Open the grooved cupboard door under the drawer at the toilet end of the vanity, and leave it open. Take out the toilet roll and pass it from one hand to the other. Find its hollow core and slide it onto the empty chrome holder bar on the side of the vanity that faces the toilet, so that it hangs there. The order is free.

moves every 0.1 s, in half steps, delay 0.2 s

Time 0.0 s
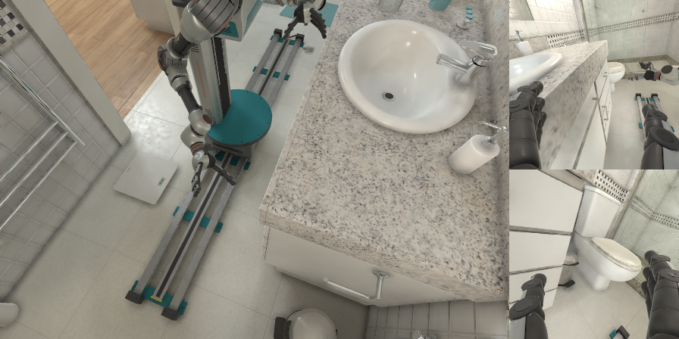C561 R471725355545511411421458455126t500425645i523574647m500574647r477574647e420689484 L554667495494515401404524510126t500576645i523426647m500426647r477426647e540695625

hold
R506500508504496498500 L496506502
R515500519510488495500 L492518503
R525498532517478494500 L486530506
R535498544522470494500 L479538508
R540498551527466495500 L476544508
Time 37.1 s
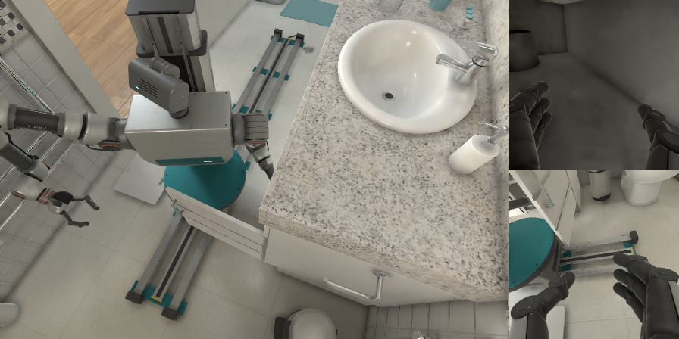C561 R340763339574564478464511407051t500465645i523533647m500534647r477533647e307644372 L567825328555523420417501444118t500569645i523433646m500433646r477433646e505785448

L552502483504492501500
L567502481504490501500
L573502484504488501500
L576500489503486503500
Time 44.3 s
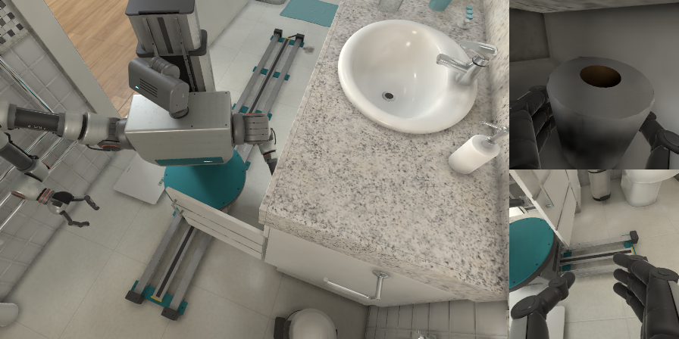C561 R340763339574564478464511407051t500465645i523533647m500534647r477533647e307644372 L555822330544517412410499456090t500556645i523449646m500449646r477449646e517778458

L415494549502532516500
L415488552502534518500
L414482554503532520500
L413472555508526521500
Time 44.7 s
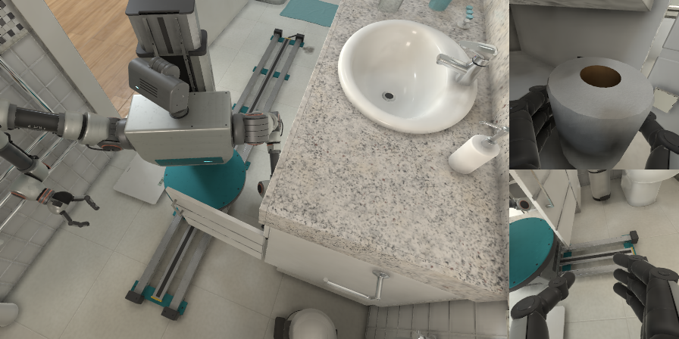C561 R340763339574564478464511407051t500465645i523533647m500534647r477533647e307644372 L533821341522519404403492477090t500556645i523449646m500449646r477449646e528767468

L413462555511522521500
L414460554511522521500
L417460551509520520500
L429466543508516515500
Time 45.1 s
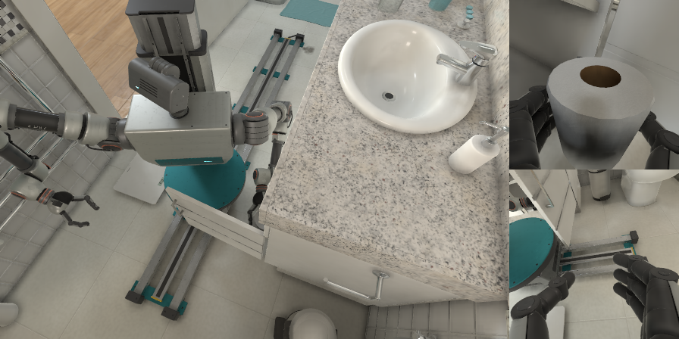C561 R340763339574564478464511407051t500465645i523533647m500534647r477533647e307644372 L514815353500525403403477494090t500556645i523449646m500449646r477449646e538755475

L447472533507512512500
L468484519504508507500e520484499
L488494507500504503500e517496494
hold
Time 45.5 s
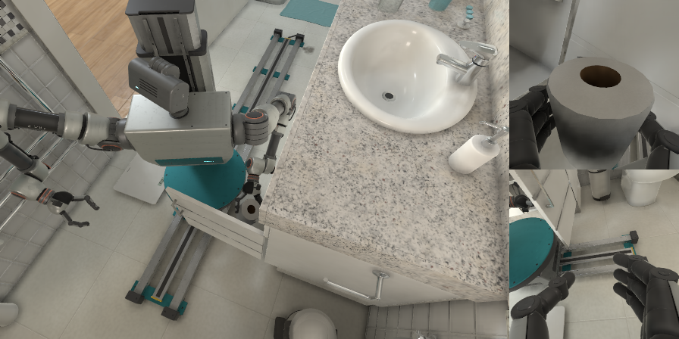C561 R340763339574564478464511407051t500465645i523533647m500534647r477533647e307644372 L498807362486531406406466503090t500556645i523449646m500449646r477449646e542746479

hold
hold
R500496500 L500498500
R500492500e499492501 L500492500e500492500
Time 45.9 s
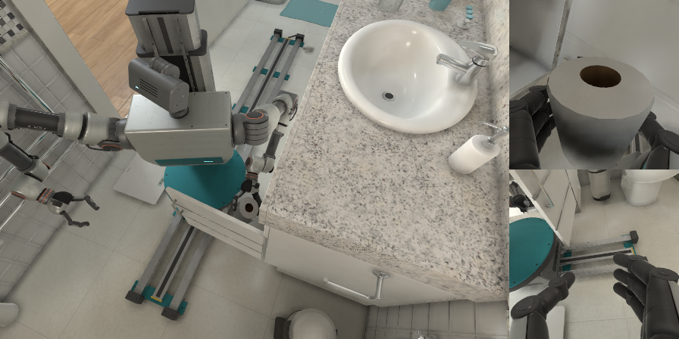C561 R340763339574564478464511407051t500465645i523533647m500534647r477533647e307644372 L497807363484531406407465504090t500556645i523449646m500449646r477449646e544746478

R500484500e499484501 L500484500e500482500
R500476500e497476500 L500476500e501474499
R500468500e500468500 L500468500e500468500
R500462500e500462500 L500462500e500462500
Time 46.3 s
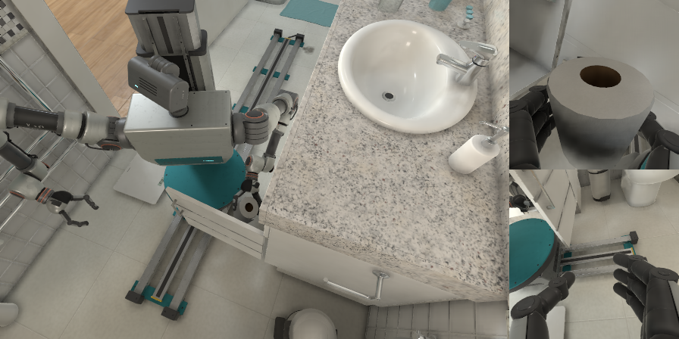C561 R340762339574564478464511407051t500465645i523533647m500534647r477533647e307642373 L497805363484531406407465505090t500556645i523449646m500449646r477449646e544744478

R500456500e503456500 L500456500e500456503
R500450500e506450500 L500448500e500452503
R500450500e506450500 L500448500e499452504
R500452500e504454501 L500452500e500454503
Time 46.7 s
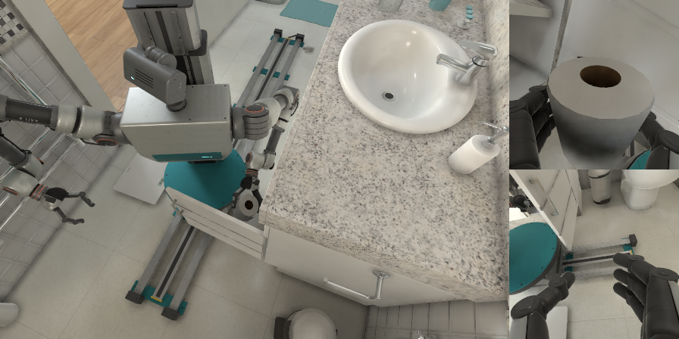C561 R340753339574564478464511407051t500465645i523533647m500534647r477533647e308634373 L497796363484531406407465505090t500556645i523449646m500449646r477449646e544736478

R500458500e501458501 L500458500e500458500
R500460500e500460500 L500460500e500460500
R500462500e497462500 L500462500e500460500
R500460500e497460500 L500460500e500460500
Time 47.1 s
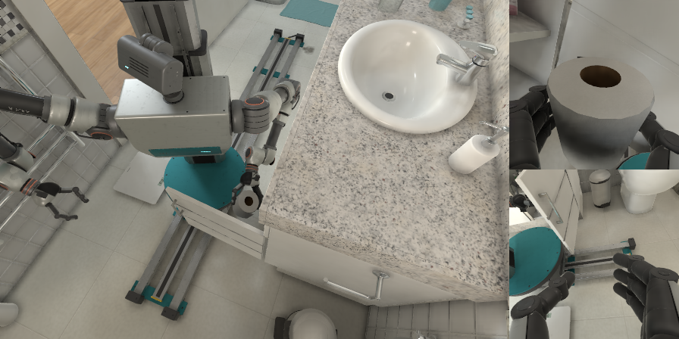C561 R340743339574564478464511407051t500465645i523533647m500534647r477533647e309623373 L497787363484531406407465504090t500556645i523449646m500449646r477449646e544726479

R500458500e500458500 L500458500e500458500
R500458500e500460500 L500458500e500458500
R500458500e500458500 L500458500e500458500
R500460500e499460499 L500458500e500458500
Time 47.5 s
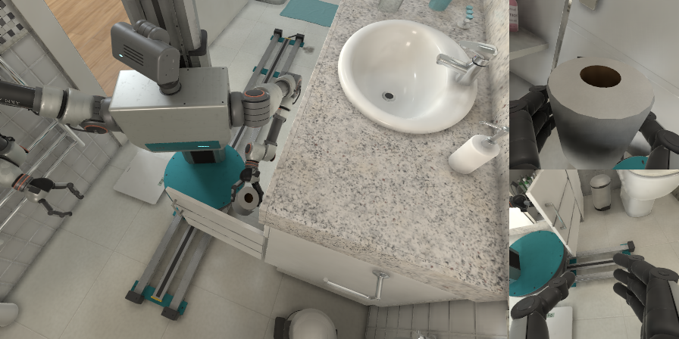C561 R340733339574564478464511407051t500465645i523533647m500534647r477533647e309614373 L497777363484531406407465504090t500556645i523449646m500449646r477449646e544717479

R500458500e500458500 L500456500e500458500
R500458500e500458500 L500458500e500458500
R500460500e499460499 L500462500e501460499
R500458500e500460500 L500460500e500458500
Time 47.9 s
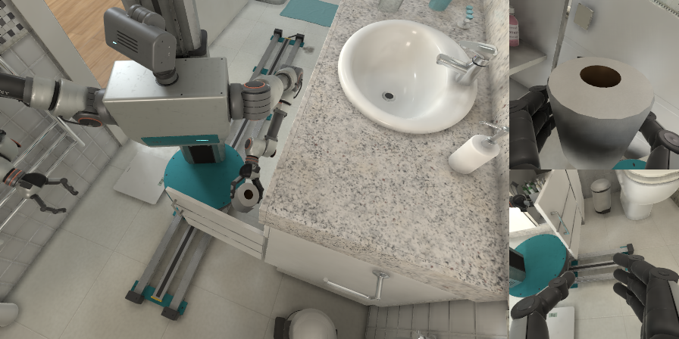C561 R340724339574564478464511407051t500465645i523533647m500534647r477533647e309605373 L497768363484531406407465504090t500556645i523449646m500449646r477449646e544707479

R500460500e500460500 L500458500e500458500
R500458500e500458500 L500456500e500458500
R500460500e499460501 L500458500e501458499
R500458500e500458500 L500458500e500458500
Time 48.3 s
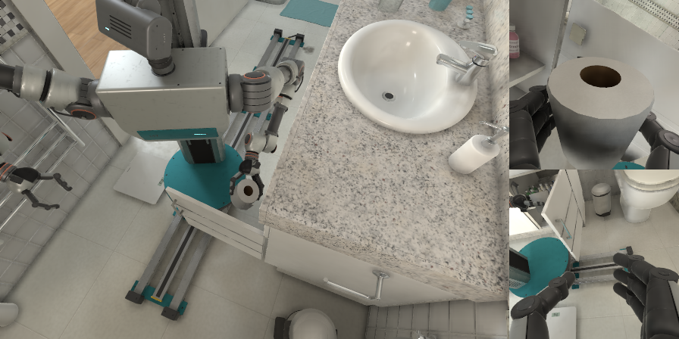C561 R340716339574564478464511407051t500465645i523533647m500534647r477533647e309596373 L497760363484531406407465505090t500556645i523449646m500449646r477449646e544698479

R500458500e500458500 L500458500e500458500
R500458500e500458500 L500458500e500458500
R500460500e500460500 L500460500e500458500
R500460500e499460499 L500460500e500460500
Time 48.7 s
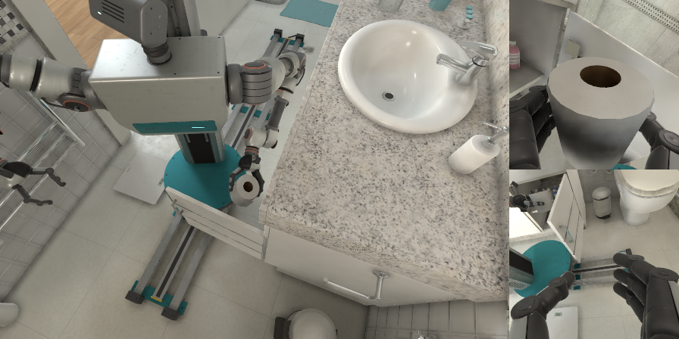C561 R340707339574564478464511407051t500465645i523533647m500534647r477533647e309587373 L497751363484531406407465504090t500556645i523449646m500449646r477449646e544689479

R500460500e499460499 L500460500e500458500
R500458500e500458500 L500456500e500456500
R500456500e501458501 L500456500e500456500
R500456500e501458501 L500458500e500458500
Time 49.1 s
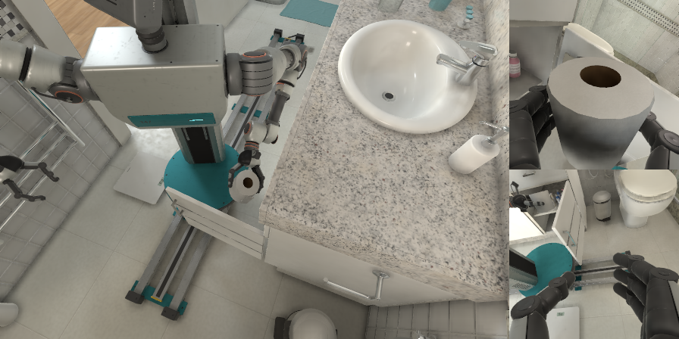C561 R340697339574564478464511407051t500465645i523533647m500534647r477533647e308578373 L497741363484531406407465505090t500556645i523449646m500449646r477449646e544680479

R500460500e500460500 L500460500e500460500
R500464500e497464500 L500462500e501462499
R500470500e493468499 L500468500e503464497
R500476500e491474497 L500476500e501470496
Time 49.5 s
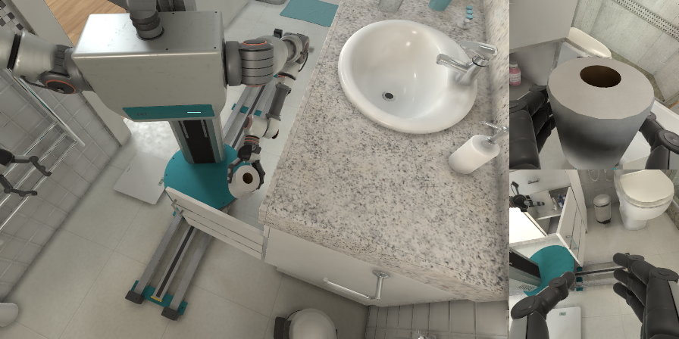C561 R340688339574564478464511407051t500465645i523533647m500534647r477533647e309569373 L497731363484531406407465504090t500556645i523449646m500449646r477449646e544671479

R500484500e496482499 L500484500e500480497
R500492500 L500490500e500490500
hold
hold
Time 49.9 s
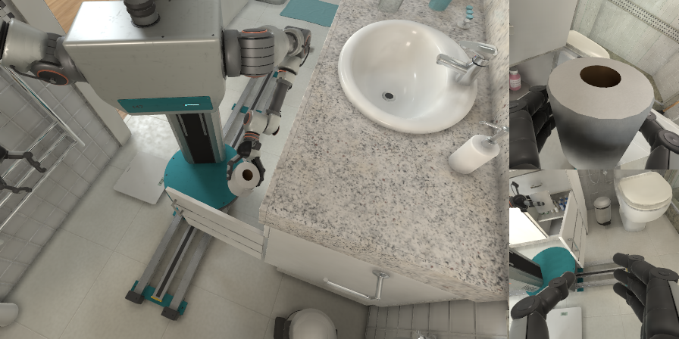C561 R340682339574564478464511407051t500465645i523533647m500534647r477533647e307563372 L497726363484531406407465505090t500556645i523449646m500449646r477449646e544665478

hold
B500500503
B499501510
B498501521
B496501532
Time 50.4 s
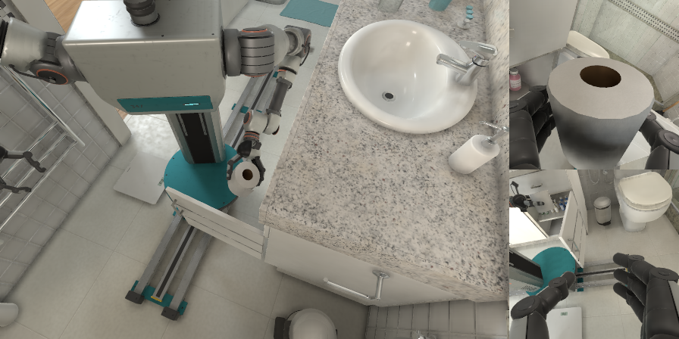C561 R340682338574564478464511407051t500465645i523533647m500534647r477533647e307563372 L497726363484531406407465504090t500556645i523449646m500449646r477449646e544664478

B496502541
B495503550
R500498500 B494503558
B493504565
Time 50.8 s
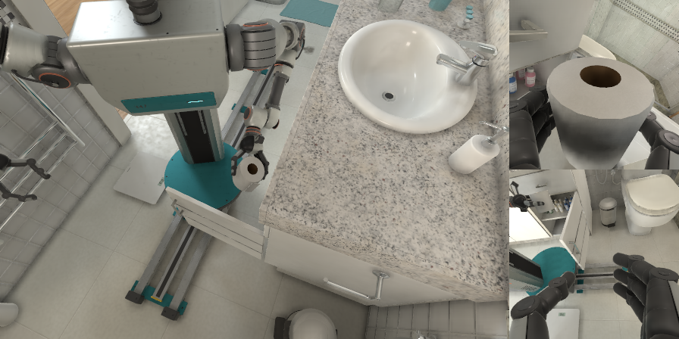C561 R348682331576564485472511404051t500465645i523533647m500534647r477533647e312563362 L502726370492531405407465496090t500556645i523449646m500449646r477449646e538664489

B493505570
L500500500 B493506574
B492506577
B492507579
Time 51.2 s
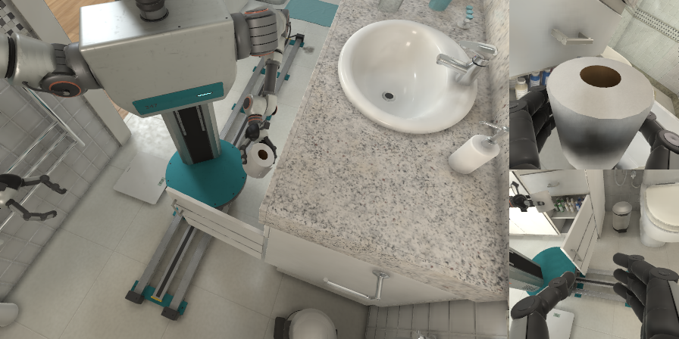C561 R365682320577564498489511401051t500465645i523533647m500534647r477533647e327563341 L510726383508531405408465481090t500556645i523449646m500449646r477449646e524664509

B494508580
B494507578
B494507575
B495508571
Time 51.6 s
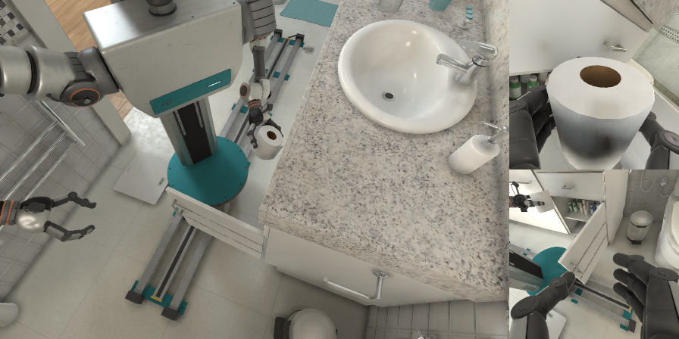C561 R396682308575564518515511402051t500465645i523533647m500534647r477533647e351563320 L520726407533531411417465457090t500556645i523449646m500449646r477449646e503664530

B496507566
B497506559
B498506551
B498505543
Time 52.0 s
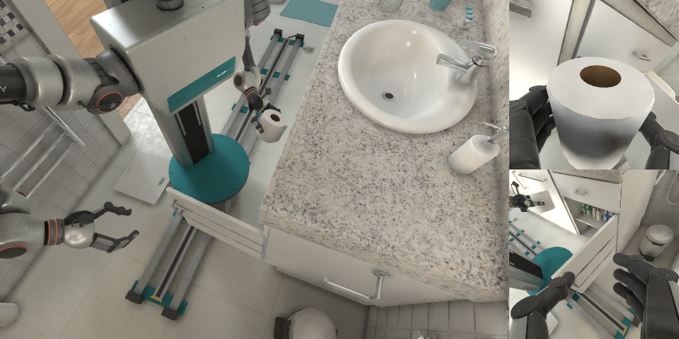C561 R424682304569564534536511407051t500465645i523533647m500534647r477533647e377563306 L523726428551531420428465440090t500556645i523449646m500449646r477449646e480664545

B498503534
B500502523
B500502512
hold
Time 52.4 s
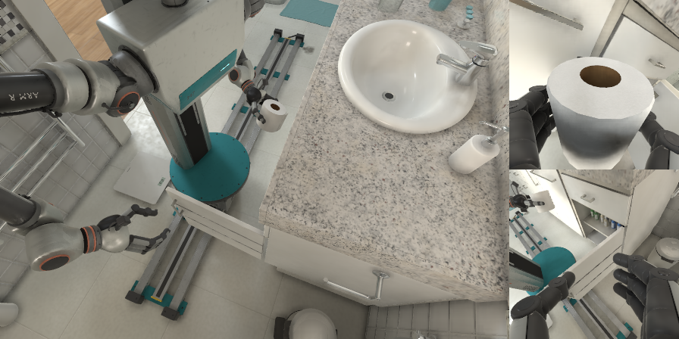C561 R442682305564564543548511413051t500465645i523533647m500534647r477533647e395563301 L523726441562531428437464431090t500556645i523449646m500449646r477449646e465664550

hold
hold
hold
L500500500
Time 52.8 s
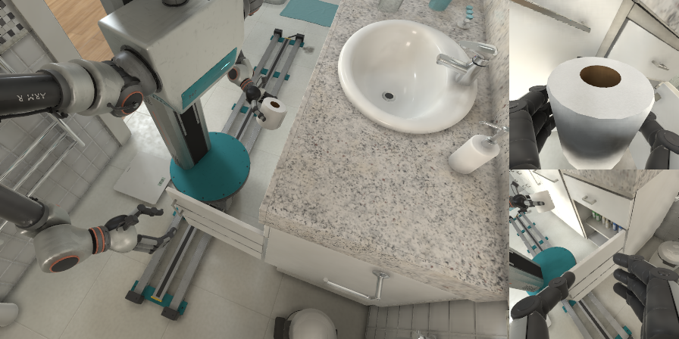C561 R445682305563564544550510414051t500465645i523533647m500534647r477533647e398563300 L523726443563531429438465430090t500556645i523449646m500449646r477449646e462664551

hold
hold
hold
hold
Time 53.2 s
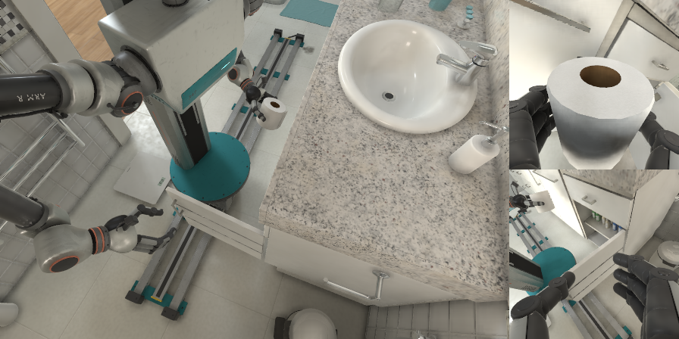C561 R445682305563564544550511414051t500465645i523533647m500534647r477533647e398563300 L523726443563531429438465430090t500556645i523449646m500449646r477449646e462664551

Le483498492
Le470496488
Le471496487
R503502500t500494500i500506500m500505500r500506500 L500502500504508501500
R506502503501502501500t500488500i500511500m500511500r500511500 L501506501507520504500e550492528
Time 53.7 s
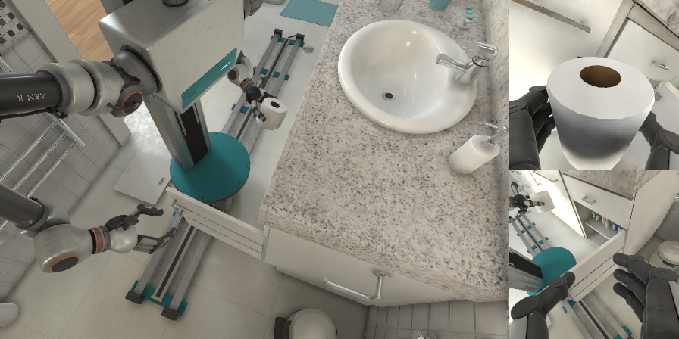C561 R445682305563564544550511414051t500465645i523533647m500534647r477533647e398563300 L523726443563531429438465430090t500556645i523449646m500449646r477449646e459664550

R510504504504502504500t500484500i500516500m500516500r500516500 L501512501511536505500
R513504504504502504500t500481500i500518500m500518500r500518500 L501516501517550505500
R514506502504504504500t500480500i500519500m500519500r500519500 L501518501523558505500
R514506505504504504500t500481500i500519500m500516500r500517500e494506497 L501518499526562502500
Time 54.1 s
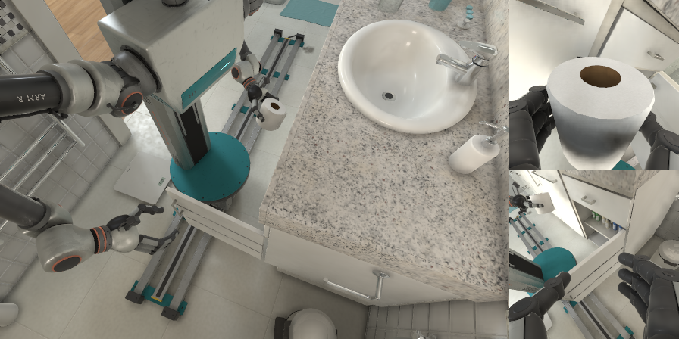C561 R445682305563564545549512414064t500459645i523540647m500540647r477540647e399563299 L523727442555534424432466435090t500556645i523449646m500449646r477449646e469662555

R513506504504504504500t500485499i500514499m500514499r500514499e490506499 L501516499523556499500
R511504502504502504500t500491499e491506497 L501512499517544499500
R509504503503502503500t500495499 L500510497513536498500
R509504503503502503500i500501500 L498510496511534497500
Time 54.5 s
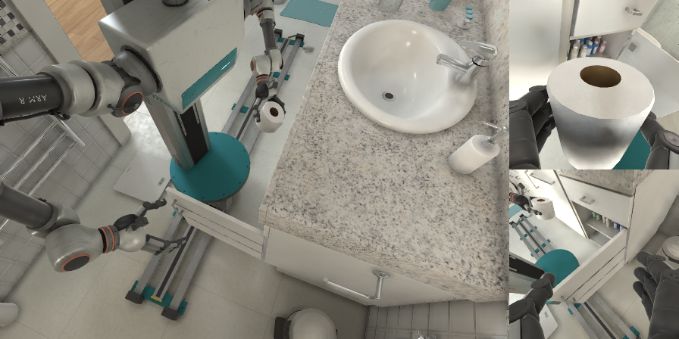C561 R449684306562564546546517413111t500435646i523565647m500564647r477564647e398564299 L522732442516550415409474468090t500556645i523449646m500449646r477449646e514656561

R510504504503504503500 L494504483511530497500
R511506502503504503500 L486498462510526498500
R511506505504504504500 L477492448510524498500
R514506505506504505500 L473488436508522497500
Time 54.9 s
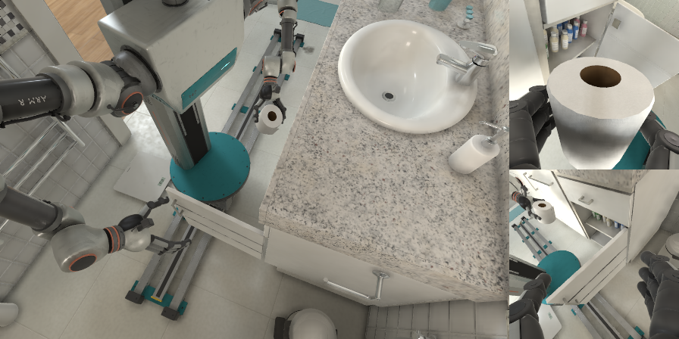C561 R451685307561565546544521413119t500431645i523568647m500568646r477568647e398565298 L521734440496558419403478489090t500556645i523449646m500449646r477449646e539651554

R520508505506504505500 L462480412507518498500e515578449
R524510506506506508500 L453472393503512500500e494608437
R526512508507506510500 L450470384503508500500
R527512509509506508500 L451470386501506499500
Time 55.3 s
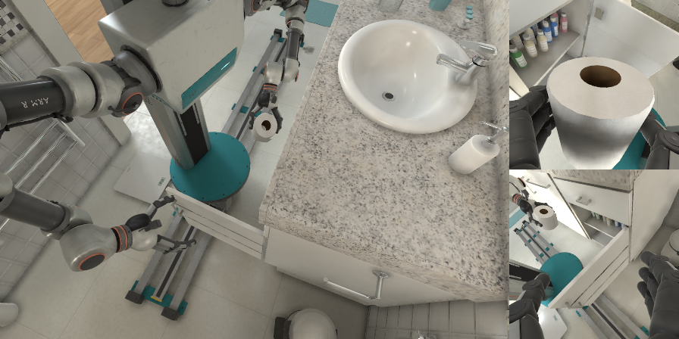C561 R455686308560565547541526413120t500430645i523568647m500568646r477568647e400567296 L515732426485563424402480503090t500556645i523449646m500449646r477449646e547662544

R527512509509508508500 L451468386501506499500
R527512509507508510500 L452468384
R526508508507508510500 L451470386503504500500
R524504509507506510500 L453470387503506500500
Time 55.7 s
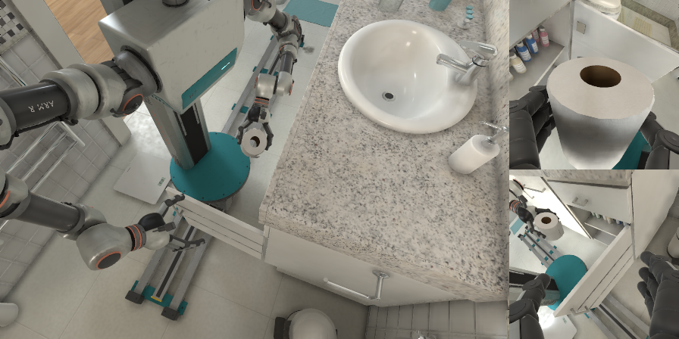C561 R460689310557566549535534413120t500430645i523568647m500568646r477568647e404569293 L504725401481564425402481508090t500556645i523449646m500449646r477449646e541689524

R523498508507506510500e511502497 L453470387
R520494505509506508500e504500498 L453470387501504499500
R517492505507506507500e501498501 L451470386501506499500
R517492505504506507500e503496503 L453470387
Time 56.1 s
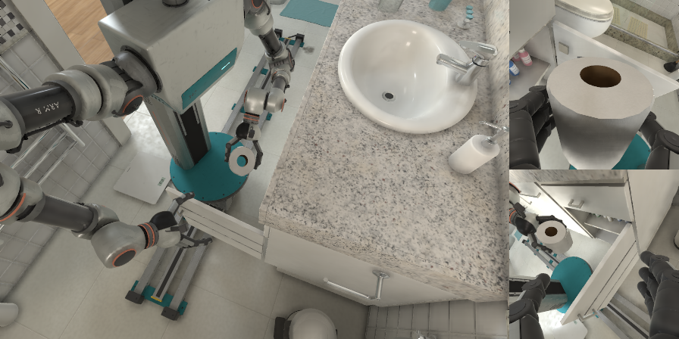C561 R466690312554568550527542413120t500430645i523568647m500568646r477568647e408570292 L494719376479565427402481511090t500556645i523449646m500449646r477449646e534706494

R516492504504506507500e503494503 L453470387501504499500
R513492504506504505500e501496501 L453470390501504499500
R511492502504504504500e499498501 L454472394500504500500
R510494501503504503500e499498501 L459474404500504500500
